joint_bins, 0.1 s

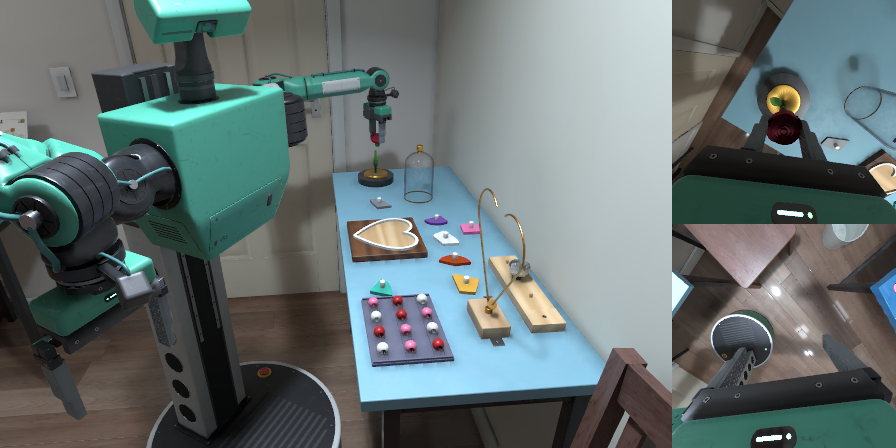R joints 21 126 -20 129 120 -74 21, 343 -463 285, 0 0 -100, 0 -100 0, 110. L joints 93 135 -89 93 88 -92 18, 62 812 163, 0 0 -100, 87 -50 0, 43. Torso joints 588. Base. Camera 760 -679 654, -46 77 -45, 87 49 -5

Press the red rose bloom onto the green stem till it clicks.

128 128 128 128 128 128 128 255 128 128 128 128 128 128 128 72 128 128 128 128
